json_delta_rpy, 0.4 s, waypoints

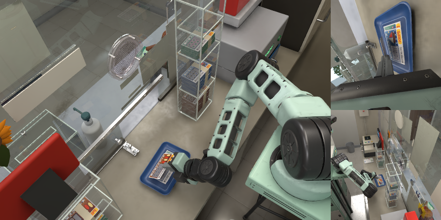R 570 -58 58, 76 8 -64, -64 -6 -77, 0. Camera 292 243 957, 39 -45 -81, -80 -59 -6

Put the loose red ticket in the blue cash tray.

{"arm": {"position": {"x": 0.0, "y": 0.6, "z": -11.6}, "rotation": {"roll": 0.0, "pitch": 0.1, "yaw": 0.0}, "grip": 0.32}}
